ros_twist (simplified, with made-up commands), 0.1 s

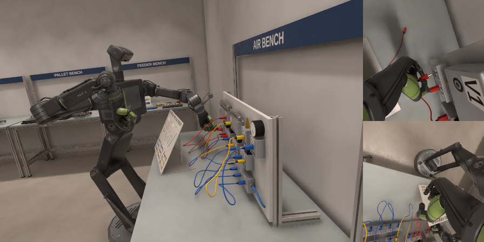R 375 -364 321, 67 28 -69, -73 12 -67, 15, tips 17 26 107, 17 68 108, 6 44 74, -10 40 66, -21 39 60. L 603 91 157, 69 -24 -69, 36 -71 61, 3, tips 18 -34 106, 19 -58 108, 6 -45 65, -10 -43 58, -22 -41 53. Base. Camera 968 -1085 554, -43 87 -25, 90 42 -11

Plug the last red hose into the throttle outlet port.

right_twist: {linear: {x: 0.000, y: 0.000, z: 0.000}, angular: {x: 0.00, y: 0.00, z: 0.00}}
right_gripper: {position: 0.015}
right_thumb: {thumb_x: 0.000, thumb_y: 0.000, thumb_z: 0.000}
right_index: {index_x: 0.000, index_y: 0.000, index_z: 0.000}
right_middle: {middle_x: 0.000, middle_y: 0.000, middle_z: 0.000}
right_ring: {ring_x: 0.000, ring_y: 0.000, ring_z: 0.000}
right_little: {little_x: 0.000, little_y: 0.000, little_z: 0.000}
left_twist: {linear: {x: 0.011, y: -0.003, z: -0.012}, angular: {x: 0.00, y: 0.00, z: 0.00}}
left_gripper: {position: 0.000}
left_thumb: {thumb_x: 0.000, thumb_y: 0.000, thumb_z: 0.000}
left_index: {index_x: 0.000, index_y: 0.000, index_z: 0.000}
left_middle: {middle_x: 0.000, middle_y: 0.000, middle_z: 0.000}
left_ring: {ring_x: 0.000, ring_y: 0.000, ring_z: 0.000}
left_little: {little_x: 0.000, little_y: 0.000, little_z: 0.000}
cmd_vel: {linear: {x: 0.000, y: 0.000}, angular: {z: 0.00}}
